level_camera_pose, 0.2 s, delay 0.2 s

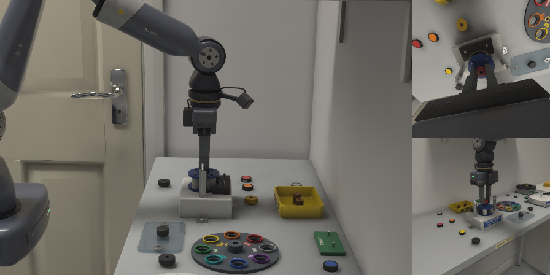R -1 388 1237, -1 100 0, -2 0 -100, 21. Camera 1340, 0 26 97, 100 -1 0
R500597559499600500498500400021

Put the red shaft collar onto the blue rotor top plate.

R500596559499600500498500400012
